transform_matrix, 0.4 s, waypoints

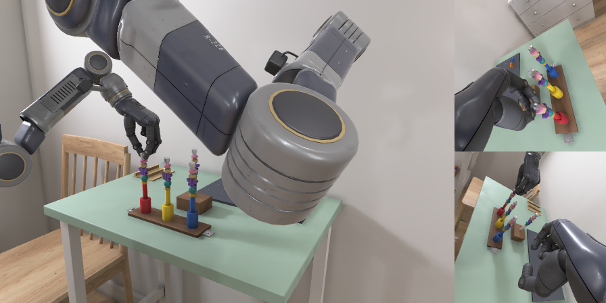R 360 -301 242, 6 16 -98, 34 92 17, 14, tips 17 27 106, 17 67 108, 6 44 74, -10 40 66, -21 39 59. L 381 19 168, 1 -3 -100, -29 96 -3, 1, tips 9 -40 123, 25 -58 126, 6 -54 124, -10 -43 55, -22 -42 51. Base. Camera -215 -558 391, 84 47 -26, 49 -87 2
right matrix: -0.938 0.341 0.064 0.360 0.347 0.924 0.161 -0.301 -0.004 0.173 -0.985 0.242; gripper: 0.014; thumb: 0.017 0.027 0.106; index: 0.017 0.067 0.108; middle: 0.006 0.044 0.074; ring: -0.010 0.040 0.066; little: -0.021 0.039 0.059
left matrix: -0.956 -0.292 0.007 0.381 -0.292 0.956 -0.034 0.019 0.004 -0.035 -0.999 0.168; gripper: 0.001; thumb: 0.009 -0.040 0.123; index: 0.025 -0.058 0.126; middle: 0.006 -0.054 0.124; ring: -0.010 -0.043 0.055; little: -0.022 -0.042 0.051
base: 0.000 0.000 0.000

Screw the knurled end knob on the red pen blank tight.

right matrix: -0.935 0.350 0.061 0.359 0.355 0.920 0.165 -0.301 0.002 0.175 -0.984 0.242; ring: -0.010 0.041 0.066; little: -0.022 0.039 0.059
left matrix: -0.952 -0.305 0.007 0.379 -0.305 0.952 -0.030 0.018 0.003 -0.031 -1.000 0.172; gripper: 0.000; thumb: 0.019 -0.055 0.118; index: 0.021 -0.044 0.120; middle: 0.006 -0.051 0.123; ring: -0.010 -0.044 0.055
